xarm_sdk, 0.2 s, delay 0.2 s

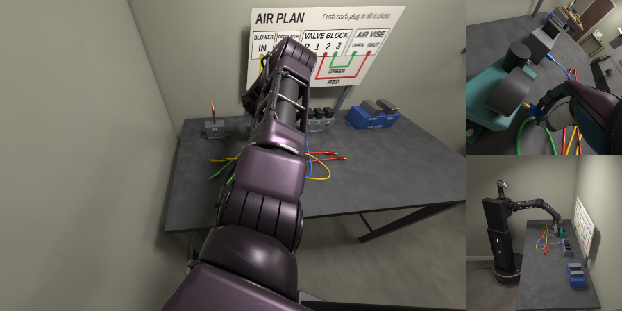R 118 -660 51, 9 4 -99, -95 -28 -10, 9, tips 11 27 105, 21 49 106, 5 49 106, -8 36 47, -18 35 43. Base. Head -71 48. Camera 75 -79 531, 22 -63 -74, -95 -32 0
arm.set_servo_cartesian([117.7, -660.0, 50.9, -174.2, 0.7, -73.6])
arm.set_gripper_position(95)
arm.move_thumb(11.2, 27.4, 105.0)
arm.move_index(20.9, 49.2, 105.7)
arm.move_middle(5.1, 48.7, 105.9)
arm.move_ring(-8.1, 35.7, 47.0)
arm.move_little(-18.3, 35.0, 42.8)
base.move(0.0, 0.0, 0.0)
head.move(-71.1, 47.8)

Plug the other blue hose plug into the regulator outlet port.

arm.set_servo_cartesian([121.0, -667.8, 51.0, -174.2, 0.6, -73.5])
arm.set_gripper_position(0)
arm.move_thumb(13.6, 42.8, 100.6)
arm.move_index(19.1, 41.5, 103.0)
arm.move_middle(5.0, 41.8, 102.6)
arm.move_ring(-8.2, 35.8, 46.7)
arm.move_little(-17.8, 34.2, 43.4)
base.move(0.0, 0.1, 0.0)
